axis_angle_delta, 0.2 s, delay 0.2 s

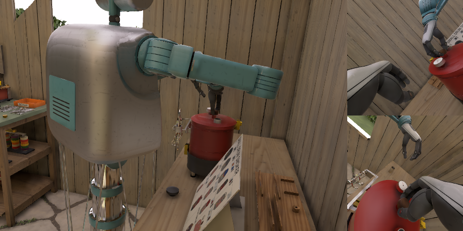R 444 -143 1098, 1 1 -100, 92 39 1, 24, tips 10 28 124, 22 64 125, 5 69 125. L 592 11 1134, 13 -48 -87, -22 84 -50, 21, tips 15 -29 125, 21 -64 125, 4 -65 125. Base. Camera -530 -832 1401, 70 66 -27, 70 -71 6

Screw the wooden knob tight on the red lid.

right position: 0.0 -0.3 -0.5; rotation: -0.02 0.00 -1.00 9.5; gripper: 0.0; thumb: 1.3 2.7 -1.0; index: -0.2 -1.5 -0.5; middle: 0.0 -1.3 -0.4
left position: 0.1 -0.1 0.0; gripper: 2.1; thumb: 0.0 0.0 0.0; index: 0.0 0.0 0.0
base: 0.0 0.0 0.0
